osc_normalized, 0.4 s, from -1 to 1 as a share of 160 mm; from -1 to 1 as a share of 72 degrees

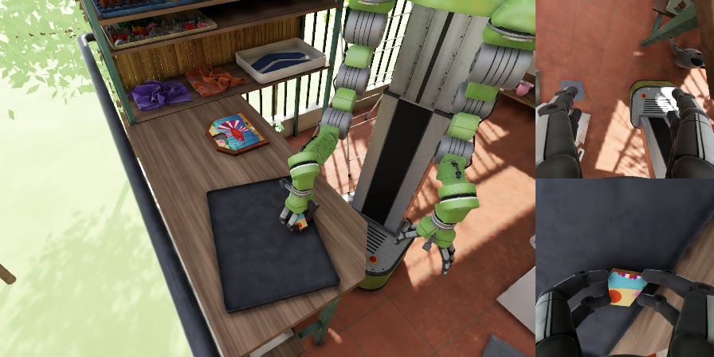R 551 -65 25, 0 0 -100, -100 9 0, 40, tips 19 -27 131, 18 29 131, -18 24 131, -18 -27 131. L 396 291 39, 0 0 -100, 0 -100 0, 126, tips 18 74 147, 18 -74 147, -18 -74 147, -18 74 147. Base. Camera 1077 291 872, -51 -48 -72, -68 73 -1

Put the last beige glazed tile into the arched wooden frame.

[-0.101, -0.397, 0.098, -0.001, 0.001, -0.151, 0.60, 0.001, 0.010, -0.001, 0.000, -0.019, -0.006, 0.000, -0.012, -0.006, 0.000, 0.019, -0.006, -0.001, 0.002, 0.000, 0.000, 0.000, 0.000, -1.00, 0.000, 0.000, 0.000, 0.000, 0.000, 0.000, 0.000, 0.000, 0.000, 0.000, 0.000, 0.000, 0.000, 0.000, 0.000]
